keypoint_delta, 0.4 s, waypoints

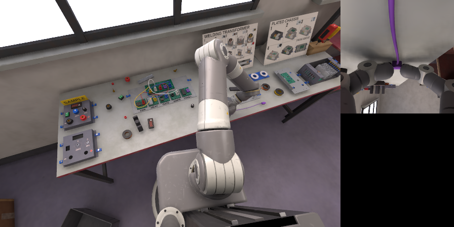R 254 841 449, -65 71 -25, 33 -2 -94, 8, tips 0 -17 158, 30 121 161, 0 14 160, -30 124 158. Base. Camera 852, 0 87 50, 100 0 0

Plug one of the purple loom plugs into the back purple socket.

R500500500502501492497501508t500504498i500499500m500494497r500494506 B500500500
